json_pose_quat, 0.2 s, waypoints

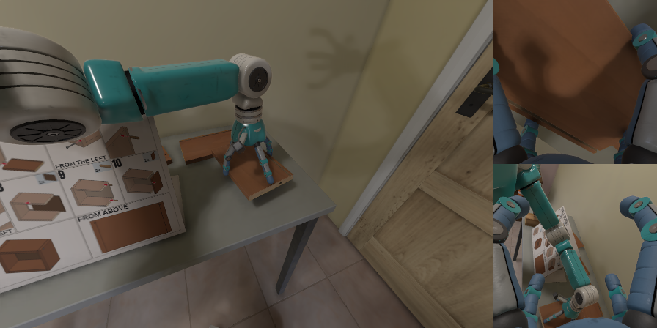R 369 -66 588, -29 95 -15, 92 23 -31, 106, tips 0 -60 123, 59 0 124, 0 59 124, -59 0 124. L 511 117 61, 0 -1 -100, -74 67 -1, 123, tips 0 68 123, 93 0 111, 0 -69 123, -92 0 112. Base. Head 16 40. Camera 158 23 364, 73 21 -65, 27 -96 0
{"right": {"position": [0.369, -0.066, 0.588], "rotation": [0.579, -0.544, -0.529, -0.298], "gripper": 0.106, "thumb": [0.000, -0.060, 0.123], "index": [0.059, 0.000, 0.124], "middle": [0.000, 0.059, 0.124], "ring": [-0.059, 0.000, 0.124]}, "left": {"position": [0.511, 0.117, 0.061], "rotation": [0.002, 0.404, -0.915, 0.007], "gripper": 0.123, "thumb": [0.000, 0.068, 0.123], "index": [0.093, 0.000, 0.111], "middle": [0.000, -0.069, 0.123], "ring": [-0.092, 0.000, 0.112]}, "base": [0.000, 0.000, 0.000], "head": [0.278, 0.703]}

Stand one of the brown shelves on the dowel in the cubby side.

{"right": {"position": [0.394, -0.055, 0.551], "rotation": [0.541, -0.609, -0.499, -0.296], "gripper": 0.092, "thumb": [0.000, -0.055, 0.123], "index": [0.048, 0.000, 0.124], "middle": [0.000, 0.048, 0.124], "ring": [-0.048, 0.000, 0.124]}, "left": {"position": [0.512, 0.116, 0.114], "rotation": [0.032, 0.436, -0.899, 0.029], "gripper": 0.108, "thumb": [0.000, 0.031, 0.124], "index": [0.089, 0.000, 0.115], "middle": [0.000, -0.015, 0.120], "ring": [-0.086, 0.000, 0.117]}, "base": [0.000, 0.000, -0.001]}
